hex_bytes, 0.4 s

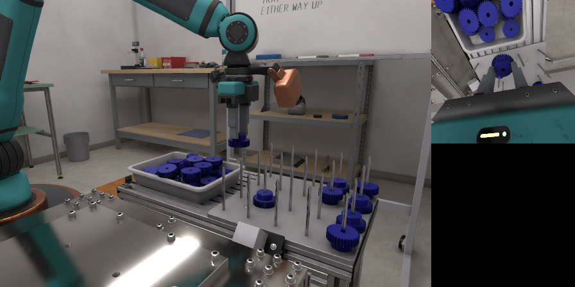R 54 150 691, 0 100 -1, 58 1 81, 35. Camera 300, 0 25 97, 100 1 0

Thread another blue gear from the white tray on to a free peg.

3787358187EE8177FFC46
